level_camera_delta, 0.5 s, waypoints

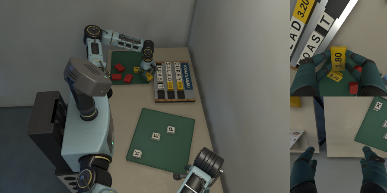R 183 860 245, 0 100 0, -8 0 100, 112, tips 19 -66 131, 19 66 131, -19 66 131, -19 -66 131. L 18 1080 990, 0 100 0, -81 0 -59, 30, tips 19 22 131, 19 -24 131, -19 -23 131, -19 23 131. Base. Camera 1162, 0 80 60, 100 0 0

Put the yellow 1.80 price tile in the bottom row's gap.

R500500500t500500500i500500500m500500500r500500500 L573512402499556500485t500492498i500513497m500513496r500488496 B500500500
